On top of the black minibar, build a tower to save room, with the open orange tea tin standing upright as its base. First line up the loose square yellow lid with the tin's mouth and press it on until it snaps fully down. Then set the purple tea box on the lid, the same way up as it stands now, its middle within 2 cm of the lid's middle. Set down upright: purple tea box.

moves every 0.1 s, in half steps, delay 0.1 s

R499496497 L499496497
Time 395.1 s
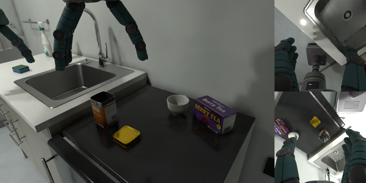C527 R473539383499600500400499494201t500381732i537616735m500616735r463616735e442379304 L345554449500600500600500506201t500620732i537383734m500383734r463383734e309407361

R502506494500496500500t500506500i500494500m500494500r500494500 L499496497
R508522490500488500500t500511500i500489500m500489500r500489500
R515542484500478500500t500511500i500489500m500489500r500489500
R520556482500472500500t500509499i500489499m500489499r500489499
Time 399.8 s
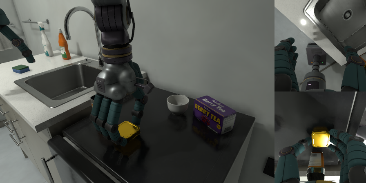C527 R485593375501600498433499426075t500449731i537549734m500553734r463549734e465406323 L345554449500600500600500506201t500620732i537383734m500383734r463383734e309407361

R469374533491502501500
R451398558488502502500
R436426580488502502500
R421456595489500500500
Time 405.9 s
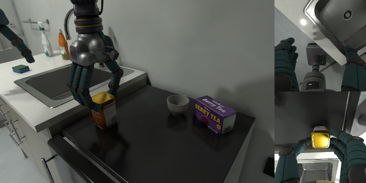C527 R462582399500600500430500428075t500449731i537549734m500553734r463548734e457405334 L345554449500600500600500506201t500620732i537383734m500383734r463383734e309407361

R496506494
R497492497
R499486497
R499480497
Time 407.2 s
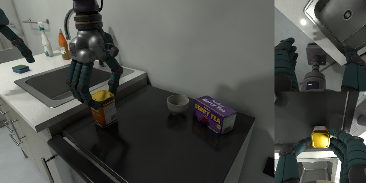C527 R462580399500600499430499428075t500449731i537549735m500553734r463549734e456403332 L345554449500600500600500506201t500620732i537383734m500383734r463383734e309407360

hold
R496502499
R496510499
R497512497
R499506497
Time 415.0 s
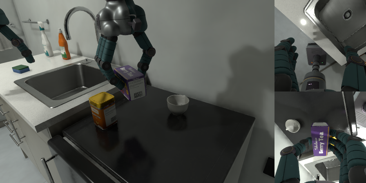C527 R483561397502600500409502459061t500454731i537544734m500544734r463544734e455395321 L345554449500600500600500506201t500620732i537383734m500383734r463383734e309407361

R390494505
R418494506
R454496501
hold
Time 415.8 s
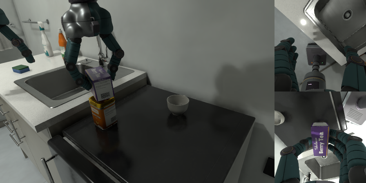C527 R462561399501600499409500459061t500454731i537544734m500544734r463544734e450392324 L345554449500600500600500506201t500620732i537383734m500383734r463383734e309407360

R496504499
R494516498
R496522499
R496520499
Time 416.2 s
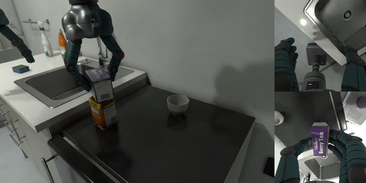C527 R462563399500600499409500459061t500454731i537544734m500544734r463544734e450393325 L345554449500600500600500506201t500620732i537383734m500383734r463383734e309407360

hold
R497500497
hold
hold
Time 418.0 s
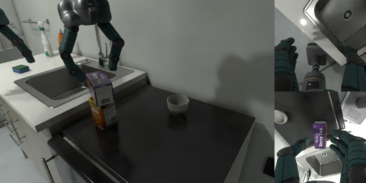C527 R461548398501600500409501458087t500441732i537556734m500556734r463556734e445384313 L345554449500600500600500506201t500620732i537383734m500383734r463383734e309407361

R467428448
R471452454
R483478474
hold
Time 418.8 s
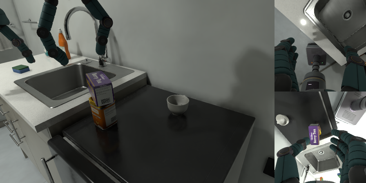C527 R455535389500600500409500458087t500441732i537556734m500556734r463556734e439377303 L345554449500600500600500506201t500620732i537383734m500383734r463383734e309407361

R496494494
hold
R497496497
hold
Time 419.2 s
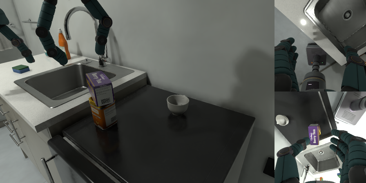C527 R455535388500600500409500458087t500441732i537556734m500556734r463556734e439377303 L345554449500600500600500506201t500620732i537383734m500383734r463383734e309407361

hold
hold
hold
hold
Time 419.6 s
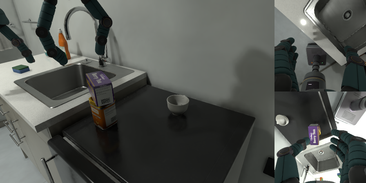C527 R455535388500600500409500458087t500441732i537556734m500556734r463556734e439377303 L345554449500600500600500506201t500620732i537383734m500383734r463383734e309407361

hold
hold
hold
hold
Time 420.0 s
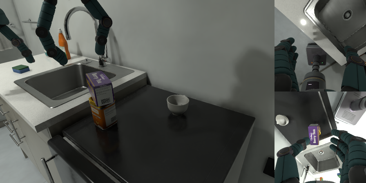C527 R455535388500600500409500458087t500441732i537556734m500556734r463556734e439377303 L345554449500600500600500506201t500620732i537383734m500383734r463383734e309407361

done
